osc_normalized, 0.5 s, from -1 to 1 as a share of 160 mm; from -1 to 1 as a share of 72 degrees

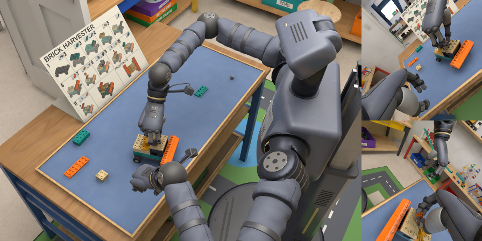R 461 58 878, 0 -1 -100, 1 100 -1, 6, tips 15 37 124, 24 56 125, 6 60 125, -10 42 56, -22 41 51. L 423 247 881, -1 0 -100, -90 43 0, 23, tips 15 -28 125, 23 -66 125, 6 -66 125, -10 -41 66, -21 -40 59. Base. Camera 191 772 1859, 17 -63 -76, -97 -25 0

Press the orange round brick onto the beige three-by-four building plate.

[0.003, 0.016, -0.026, -0.132, 0.005, 0.000, 1.00, 0.000, 0.000, 0.000, 0.000, 0.000, 0.000, 0.000, 0.000, 0.000, 0.000, 0.000, 0.000, 0.000, 0.000, 0.000, 0.000, 0.000, 0.000, 0.000, 0.000, 0.000, 0.52, 0.000, 0.000, 0.000, 0.000, 0.000, 0.000, 0.000, 0.000, 0.000, 0.000, 0.000, 0.000, 0.000, 0.000, 0.000, 0.000, 0.000, 0.000]
